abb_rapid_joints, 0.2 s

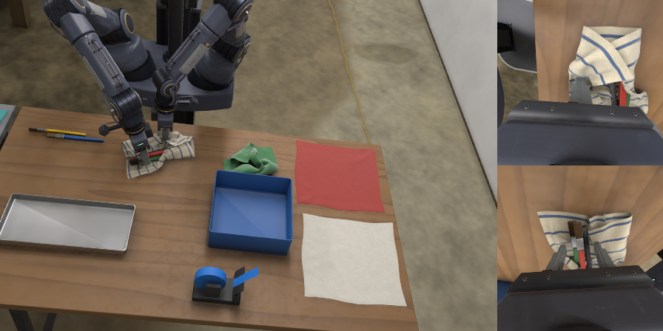R joints -2 49 23 92 -31 52 -73, 475 -33 29, -8 19 -98, -92 -40 0, 54. L joints -26 42 6 114 -34 40 -24, 367 20 15, 0 0 -100, 99 11 0, 0. Torso joints 415. Base. Camera 1624 181 1248, -68 7 -73, -3 99 12
T_ROB_R: MoveAbsJ [-1.7,48.9,22.5,92.5,-30.6,52.4,-73.2], vmax, fine, tool0;
T_ROB_R: g_MoveTo 53.5;
T_ROB_L: MoveAbsJ [-26.2,42.0,5.9,113.6,-34.2,40.4,-23.7], vmax, fine, tool0;
T_ROB_L: g_MoveTo 0.0;
Set_torso [415.3];
Set_base [0.0,0.0,0.0];

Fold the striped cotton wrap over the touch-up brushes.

T_ROB_R: MoveAbsJ [-1.6,49.7,22.0,92.9,-31.1,51.2,-73.0], vmax, fine, tool0;
T_ROB_L: MoveAbsJ [-26.1,42.2,5.8,113.6,-34.2,40.3,-23.7], vmax, fine, tool0;
T_ROB_L: g_MoveTo 2.2;
Set_base [0.0,0.1,0.0];
